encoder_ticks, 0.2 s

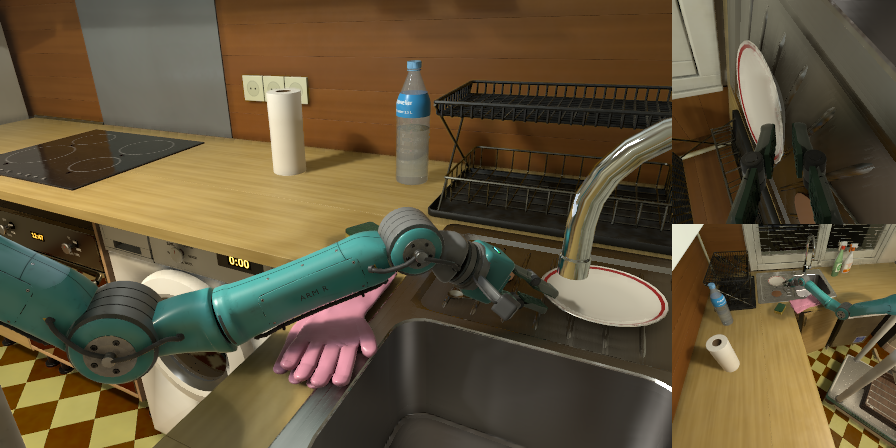R joints 7 43 65 0 -48 90, 1218 -107 28, 86 -10 -50, -50 6 -87, 16. Camera 773 -626 437, 23 88 -41, 96 -28 -4
2124,2536,2792,2047,1501,3073,16

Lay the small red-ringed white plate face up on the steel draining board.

2124,2511,2868,2047,1450,3073,16
